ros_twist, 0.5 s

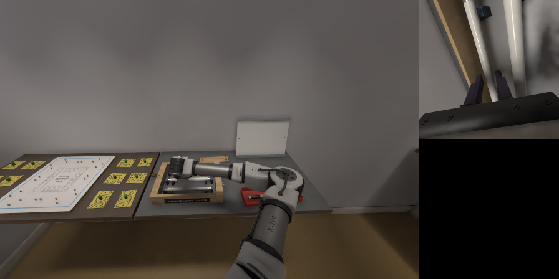R 796 133 43, 64 3 -76, -76 -3 -64, 26. Base. Camera 259 1 589, 84 1 -54, 1 -100 0

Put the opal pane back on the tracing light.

twist: {linear: {x: -0.025, y: -0.001, z: 0.031}, angular: {x: 0.00, y: -0.01, z: 0.00}}
gripper: {position: 0.026}
cmd_vel: {linear: {x: 0.000, y: 0.000}, angular: {z: 0.000}}
